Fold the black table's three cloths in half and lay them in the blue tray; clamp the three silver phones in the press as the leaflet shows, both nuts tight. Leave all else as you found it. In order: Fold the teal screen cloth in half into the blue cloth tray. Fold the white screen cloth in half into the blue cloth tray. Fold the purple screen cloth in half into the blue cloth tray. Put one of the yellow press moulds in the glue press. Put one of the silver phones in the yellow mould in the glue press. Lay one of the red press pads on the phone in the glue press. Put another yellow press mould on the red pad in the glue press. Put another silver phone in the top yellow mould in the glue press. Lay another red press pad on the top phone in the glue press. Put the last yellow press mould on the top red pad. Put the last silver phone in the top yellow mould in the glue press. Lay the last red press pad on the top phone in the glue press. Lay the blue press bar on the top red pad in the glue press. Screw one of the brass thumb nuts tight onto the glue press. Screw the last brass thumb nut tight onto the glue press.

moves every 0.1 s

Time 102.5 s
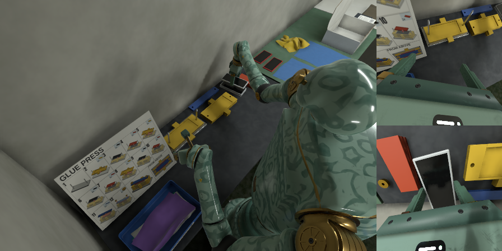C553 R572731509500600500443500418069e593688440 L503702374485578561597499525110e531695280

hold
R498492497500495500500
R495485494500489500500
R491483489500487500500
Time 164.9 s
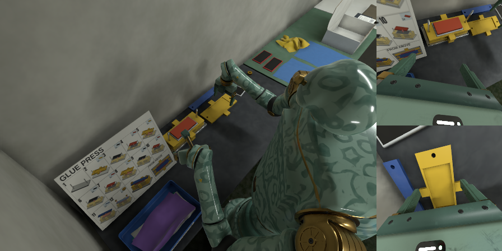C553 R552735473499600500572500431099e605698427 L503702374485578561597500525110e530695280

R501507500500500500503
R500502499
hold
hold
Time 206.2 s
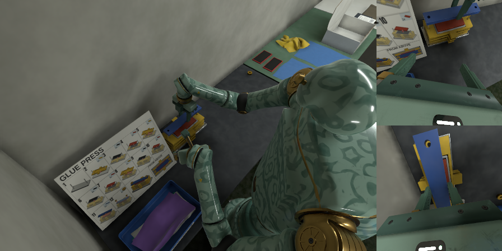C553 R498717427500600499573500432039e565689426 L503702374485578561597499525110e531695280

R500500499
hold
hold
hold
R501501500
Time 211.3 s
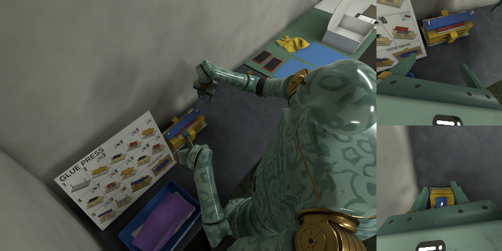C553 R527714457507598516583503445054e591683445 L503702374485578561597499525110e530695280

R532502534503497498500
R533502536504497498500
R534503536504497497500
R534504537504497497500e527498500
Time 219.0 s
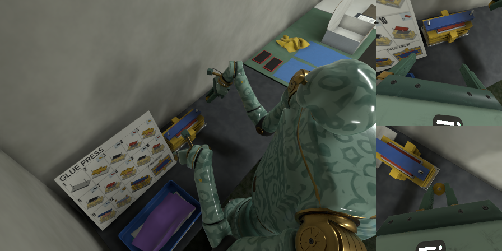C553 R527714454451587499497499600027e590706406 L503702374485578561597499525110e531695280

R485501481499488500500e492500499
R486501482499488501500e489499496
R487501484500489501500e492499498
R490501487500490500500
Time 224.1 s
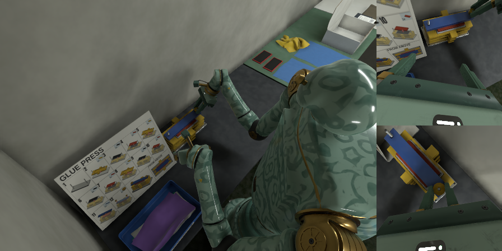C553 R513721443452587487474500597027e581705400 L503702373485578561597499525110e531695280

Re517501516
R500501500500501500500e516501514
R500501500500507500500e506502497
R500501500500514500500
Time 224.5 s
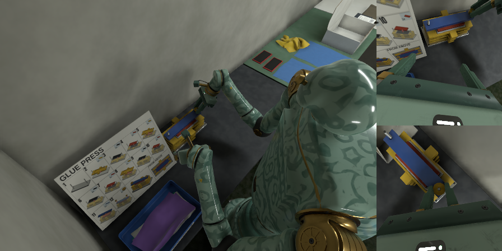C553 R513721443451587489479500598027e586705404 L503702374485578561597499525110e531695280

R500501500500518500500
R500501500500519500500
R500501500500519500500
R500501500500518500500
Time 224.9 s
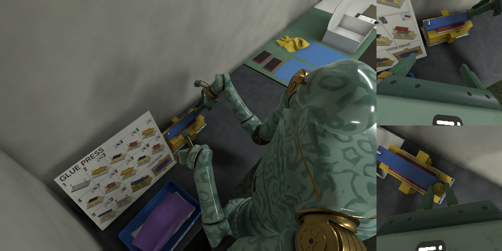C553 R513721443450587503507500600027e583706393 L503702374485578561597499525110e531695280

R500501500500518500500
R500501500500518500500e495499480
R501501500500519500500e503500489
R501501500500519500500e508502496
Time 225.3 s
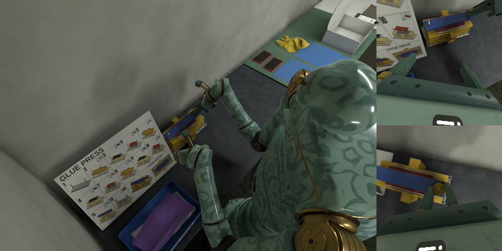C553 R513721443453587517534500594027e581706386 L503702373485578561597499525110e530695280

R501501499500518500500e508502500
R501501499499518500500e508502503
R501501499499518500500e505501501
R501501499499518500500e502500501
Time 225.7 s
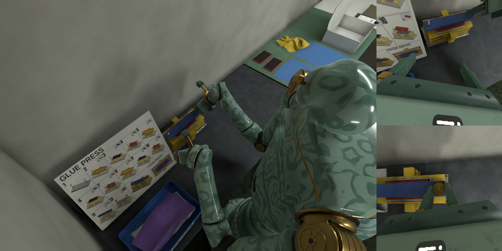C553 R513721443460587529559500581027e584707386 L503702374485578561597499525110e530695280

R500501499499518500500e500500500
R500501499499518500500e496499497
R500501499499519500500e497499501
R501501499499519501500e496499501
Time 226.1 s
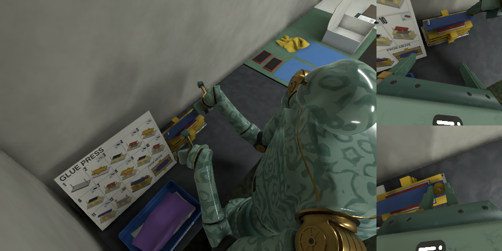C553 R513721444470587540579499561027e583706386 L503702374485578561597499525110e531695280

R501501499499518501500
R500501498499518501500e492498499
R500501498499518501500e494499506
R500501498499518501500
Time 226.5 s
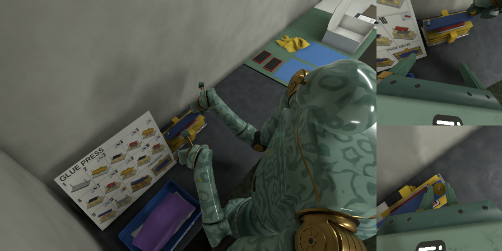C553 R513721444481587546592499540027e579705386 L503702374485578561597499525110e531695280

R500501498499518501500
R500501498499519501500
R500501498499518501500
R500501498499517501500
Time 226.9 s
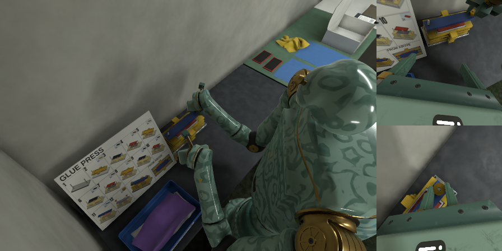C553 R514721444496587550600499510027e573703384 L503702374485578561597500525110e530695280

R500501498500511501500
hold
R500501498499500501500
hold
hold
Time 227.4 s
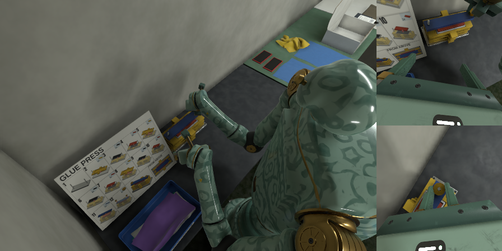C553 R514721444500586550600500500027e571702383 L503702374485578561597499525110e530695280

Re503501505
Re508503517
Re512505528
Re513504533
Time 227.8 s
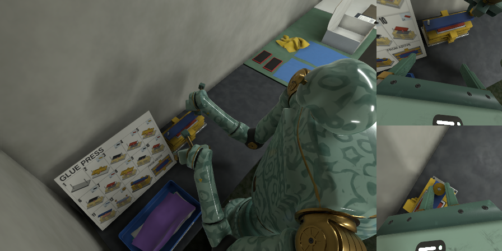C553 R514721444500587550600500500027e573703389 L503702374485578561597499525110e531695280

Re512502535
Re511500537
R500501498499500501517e509498531
R500500499e505498515
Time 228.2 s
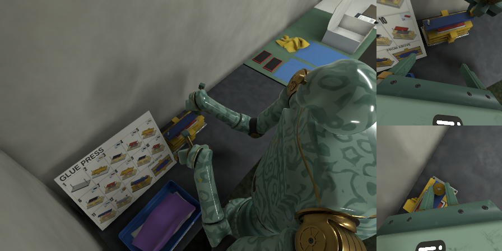C553 R514721444500587550600500500035e578703404 L503702374485578561597499525110e531695280

R500499500497498500500e502499506
R500499500492494500500
R500500500488492500500
R500500500487491499500
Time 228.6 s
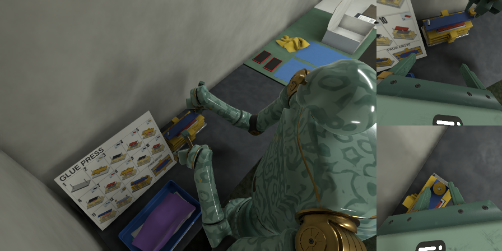C553 R514721443497592540600500507044e578703407 L503702374485578561597499525110e531695280

R500500499487491498500
R500500499486491498500
R501500500486491497500
R500501500487491497500e502490531
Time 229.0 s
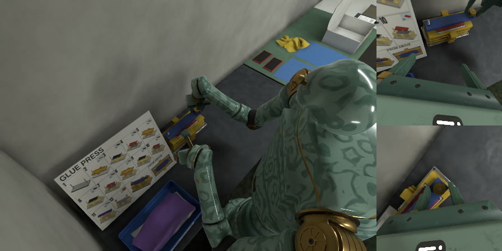C553 R514721443496598519598500521044e577700414 L503702373485578561597499525110e531695280

R500501499487491497500e505486537
R501500499487491496500
R501499500490483496500e501487524
R501500499495466498500
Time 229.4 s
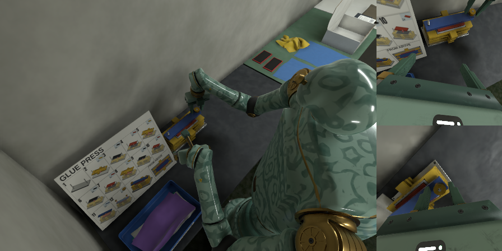C553 R514721443500600501592500540044e578694427 L503702374485578561597499525110e531695280

R501500500498453499500
R500499500500449500500
R500499500500448500500
R500500499500449500500
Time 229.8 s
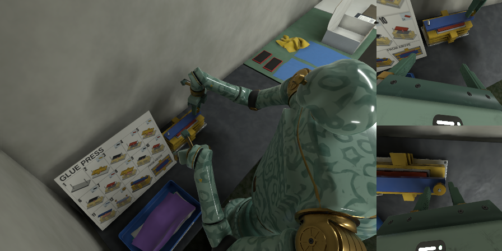C553 R514722443501600500539500592044e581691434 L503702374485578561597499525110e531695280

R500500500500449500500
R500499500500449500500
R500499500500449500500
R500499500500449500500
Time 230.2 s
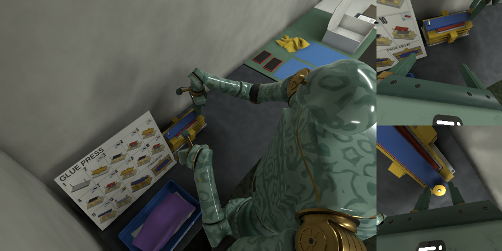C553 R513722443501600501461500592044e582687440 L503702374485578561597499525110e531695280

R500499500499449500500
R500500499499449500500
R501500499500449500500
R501500500500449500500
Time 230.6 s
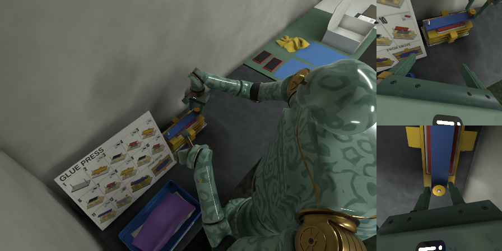C553 R513722443500600500407500537044e583686440 L503702374485578561597499525110e531695280

R500500500500458500500
R500499500500479500500
hold
hold
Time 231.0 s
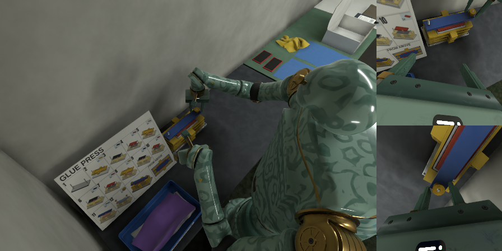C553 R513721443500600500400500500044e583686440 L503702374485578561597499525110e531695280

hold
R501500500
R502500501500500500472
hold
hold
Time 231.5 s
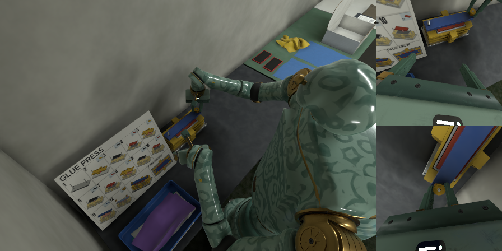C553 R514722443500600500400500500027e583686440 L503702374485578561597499525110e531695280

hold
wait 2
R501500500500522500500e497510487
R501500500500545500500
R500500500500552500500
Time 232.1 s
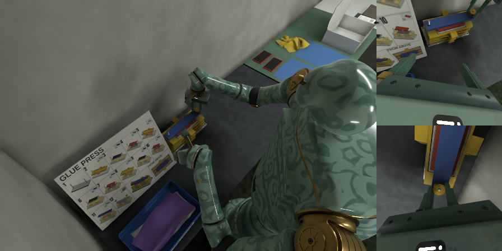C553 R514722443501600500409501542027e582690436 L502702373485578561597499525110e531695280

R500500500500552501500
R501500501500552501500
R501500501500552501500
R501500501500552501500
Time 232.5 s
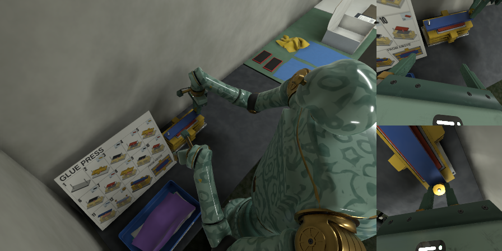C553 R514722443501600500457501590027e580693430 L502702373485578561597499525110e531695280

R501500501500552501500e497504492
R501500501500552501500e500501499
R501500501500552500500e500500500
R501501501500552500500e500501498
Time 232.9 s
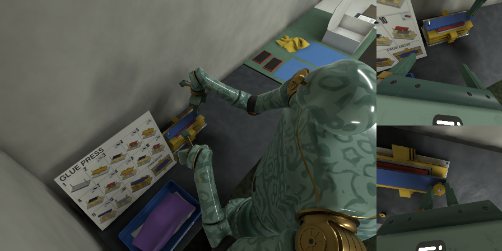C553 R514722443500600500544500590027e579694428 L503702373485578561597499525110e531695280

R501501501500551500500e499501497
R501501501500551500500e500501498
R501501501500552500500e500501499
R501501501500552500500
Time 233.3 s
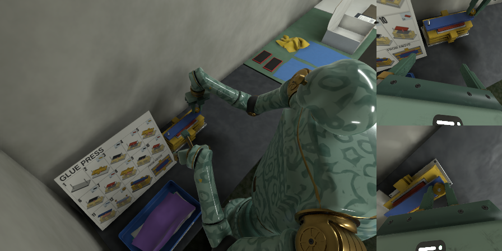C553 R514722443500600500595500531027e579695427 L503702373485578561597499525110e531695280

R501501501500552500500
R501501501500552500500
R501501501500551500500
R501501501500551501500
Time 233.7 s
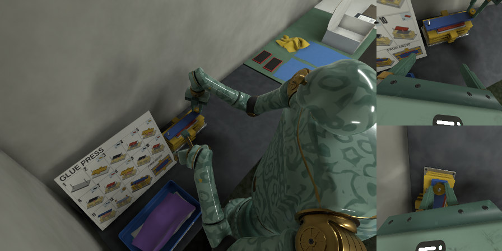C553 R514722443500600500589500454027e578695426 L503702373485578561597499525110e531695280

R501501501500552501500
R501501501500552501500
R501501501500552500500
R501501501500552500500
